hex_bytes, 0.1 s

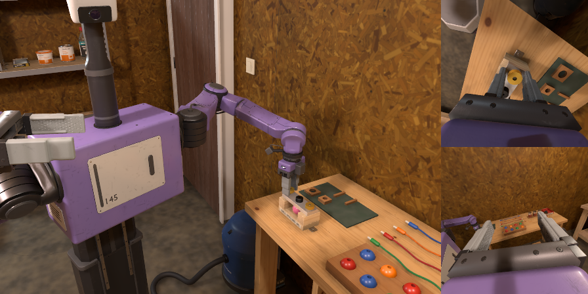R -213 186 452, 97 7 22, 23 -4 -97, 94. L 237 669 1078, 1 100 1, 71 -1 70, 37. Base. Camera 757, -1 42 91, 100 2 0

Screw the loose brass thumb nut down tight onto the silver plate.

8008008008008008000008008008008007FC98CFF8800800800
